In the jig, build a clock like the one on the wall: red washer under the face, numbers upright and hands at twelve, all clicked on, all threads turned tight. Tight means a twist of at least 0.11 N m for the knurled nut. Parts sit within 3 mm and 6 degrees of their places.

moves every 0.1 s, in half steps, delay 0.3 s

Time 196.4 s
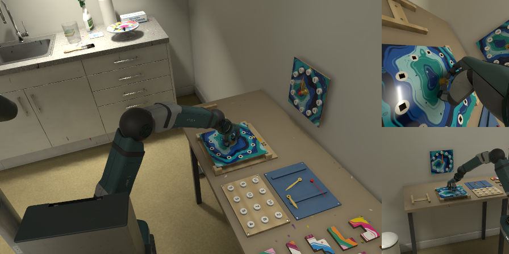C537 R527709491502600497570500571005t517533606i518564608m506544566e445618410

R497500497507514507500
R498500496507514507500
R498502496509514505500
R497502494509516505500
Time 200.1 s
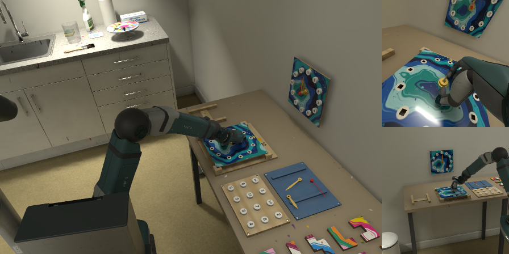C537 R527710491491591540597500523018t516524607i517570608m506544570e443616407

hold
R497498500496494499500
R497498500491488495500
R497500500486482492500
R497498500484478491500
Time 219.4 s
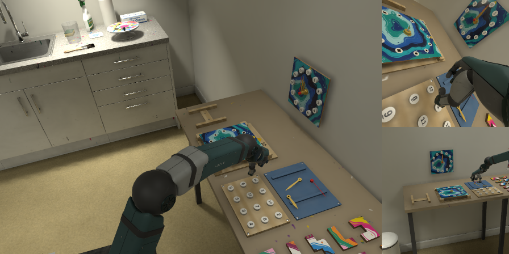C537 R545697438500600500568500573019t517523606i517571607m506543574e463620352

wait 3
R486524509t500502500i500498500m500500499
R486546509m500500497
R488564510i500499500m500500499
R489572509t499500500m500500501
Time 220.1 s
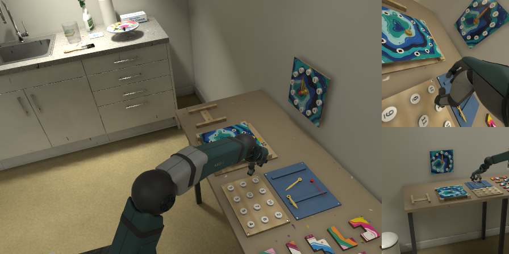C537 R544697439500600500568500573019t517523606i517571607m506543574e463620352

R489564509t500499500
R488544508
R486522509
R486508509
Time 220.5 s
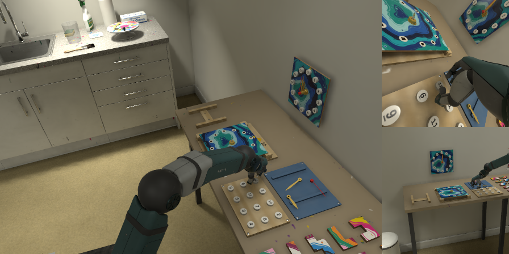C537 R545711439500600500568500573017t517524606i517569607m506543573e466622354

hold
hold
hold
hold
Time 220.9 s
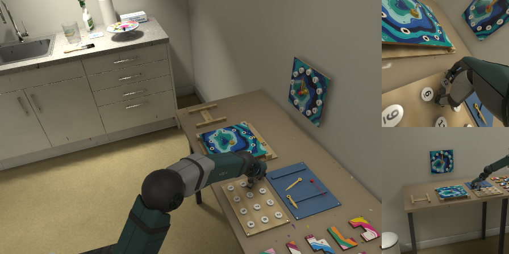C537 R545715439500600500568500573018t517524606i517569607m506544574e467624356

hold
Rt500505500i500495500
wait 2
Ri501495500
Rt500497500i501495500
Rt500498500i500499500
Rt500501499i500500499m500500499
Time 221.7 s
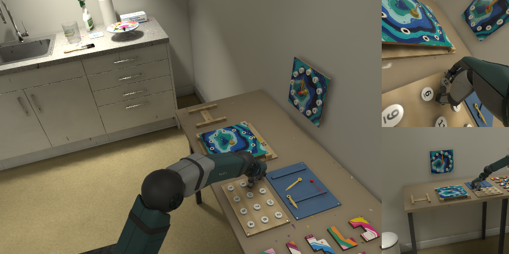C537 R545715439500600500568500573011t517528607i517565608m506544574e467624356

Rt500502499i500500499m500500497
Rt500503499i500498499
Rm500500497
Rm500500497
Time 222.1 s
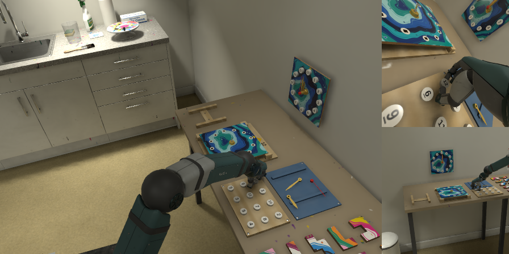C537 R545715439500600500568500573012t517526607i518563608m506544574e467624356

hold
Ri500497499m500500498
R488496508
R488488508
R488474508
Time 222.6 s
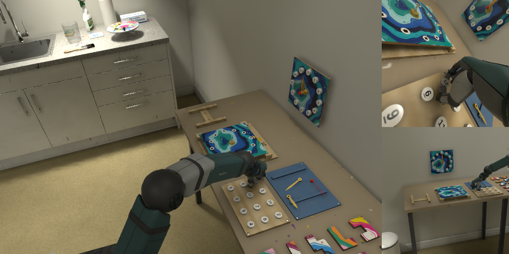C537 R545715439500600500568500573010t517528606i518563607m506544569e467624356

R486462509
R491446513
R496434519
R511440532
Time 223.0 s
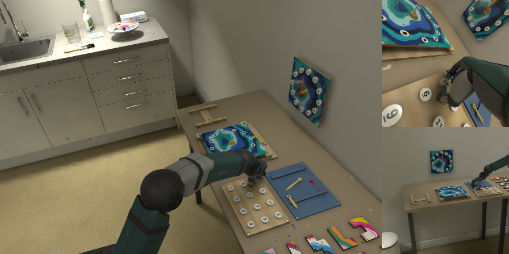C537 R545713438500600500568500573010t517528606i518563607m506544568e466623355

R530460550
R543482565
R549494570
R542498561
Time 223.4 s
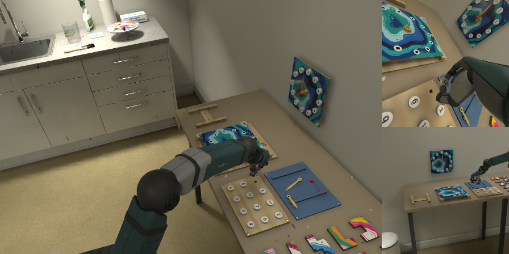C537 R547700441500600500568500573010t517528606i518563607m506544568e466622354

R527500547501502499500
R511500532
hold
hold
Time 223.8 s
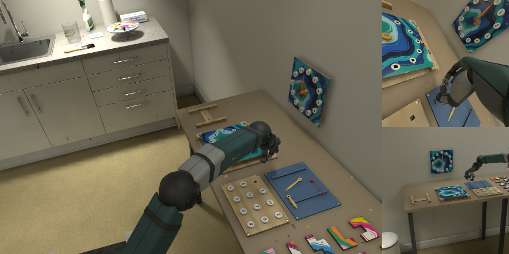C537 R560697453500600499568501573010t517528606i518563607m506544568e476636365

hold
hold
hold
hold
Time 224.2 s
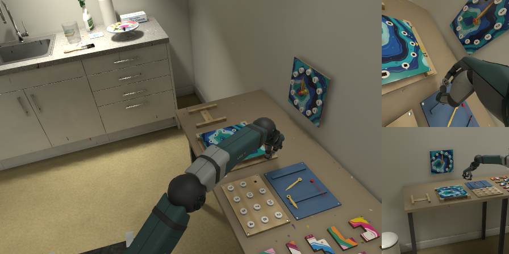C537 R563697457500600500569500573010t517528606i518563607m506544568e479641368

R485504502
R483504501
hold
hold
hold
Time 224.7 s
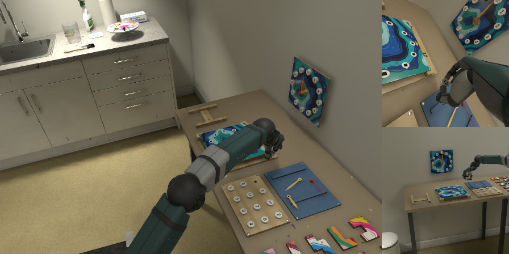C537 R563697457500600500569500573010t517528606i518563607m506544568e479641368

B503500500
B512500500
B527500500
B541500500
B551500500
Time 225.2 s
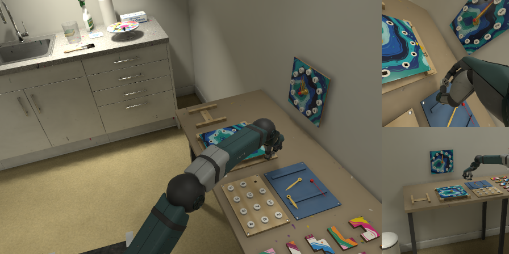C537 R563697457500600500569500573010t517528606i518563607m506544568e479641368

R486502506499502499500 B557500500
B560500500
B558500501
B552500501
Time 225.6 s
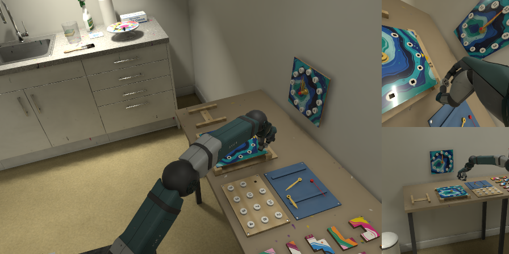C537 R558697472500600500569500573010t517528606i518563607m506544568e474641383

B542500500
B529500500
B514500500
hold
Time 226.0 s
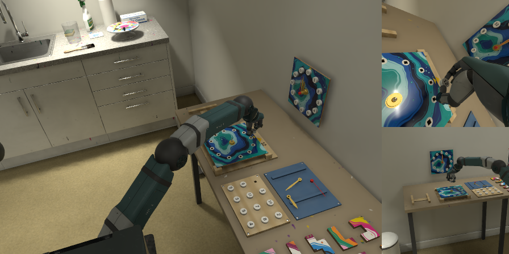C537 R550697496500600500569500573010t517528606i518563607m506544568e466641407

hold
hold
hold
hold
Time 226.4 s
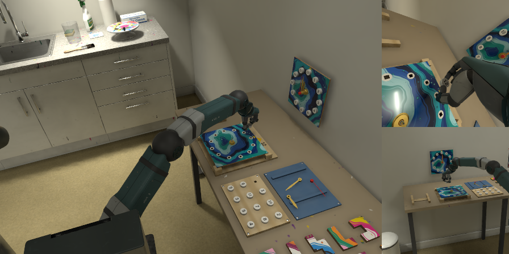C537 R548697503500600500569500573010t517528606i518563607m506544568e464641414

R486518495
R490534485499504499500
R494538483
R494536486499504499500
